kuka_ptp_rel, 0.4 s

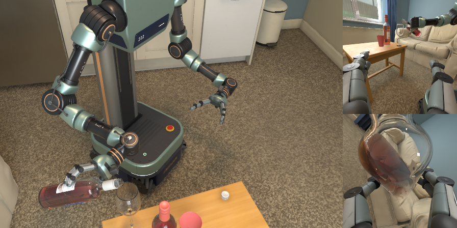R joints -20 37 105 -46 -105 127, 289 -629 678, -14 -98 -13, -47 -5 88, 66, tips 0 -44 145, 12 39 146, -12 40 146. L joints 1 2 71 94 -88 -18, 410 22 585, 5 -100 1, -100 -5 0, 126, tips 0 75 145, 12 -74 147, -12 -74 147. Torso joints 479. Camera 840 -930 1543, -40 61 -68, 83 56 2

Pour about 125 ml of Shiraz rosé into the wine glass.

R: PTP_REL {A1 -0.64, A2 0.31, A3 -0.16, A4 -4.94, A5 -1.33, A6 -7.89}
R: GRIP(51.3)
